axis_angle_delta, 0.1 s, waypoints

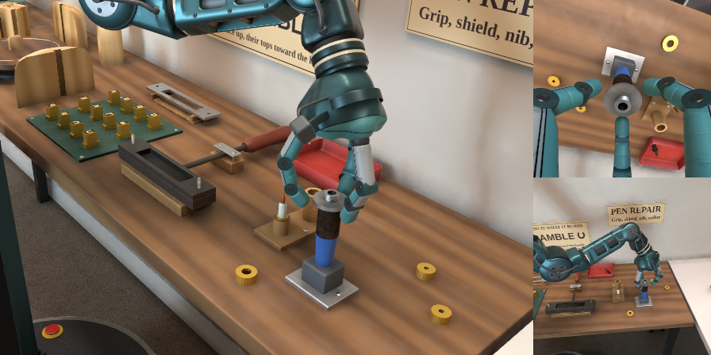R 568 -127 138, 0 0 -100, -65 76 0, 53, tips 0 -35 153, 30 17 153, -30 17 153. Base. Camera 622 -767 507, -18 86 -48, 97 23 5

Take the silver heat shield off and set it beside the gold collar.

position: 0.0 0.0 0.0; rotation: 0.97 -0.05 0.22 0.5; gripper: 4.5; thumb: 0.0 0.5 0.0; index: -0.5 -0.3 0.0; middle: 0.5 -0.3 0.0
base: 0.0 0.0 0.0
